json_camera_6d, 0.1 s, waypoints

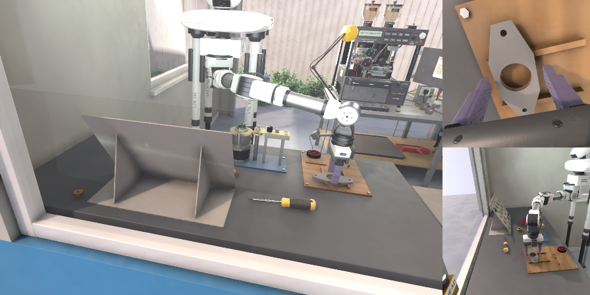R 393 94 954, -4 90 43, 21 -41 89, 68. Base. Camera 517, 4 -90 -43
{"arm": {"position": [0.393, 0.094, 0.954], "rotation": [-0.976, -0.127, 0.175, 0.213, -0.413, 0.886], "gripper": 0.068}, "base": [0.000, 0.000, 0.000]}

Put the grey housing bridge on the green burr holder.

{"arm": {"position": [0.393, 0.104, 0.959], "rotation": [-0.978, -0.122, 0.167, 0.203, -0.412, 0.888], "gripper": 0.068}, "base": [-0.001, 0.000, 0.000]}
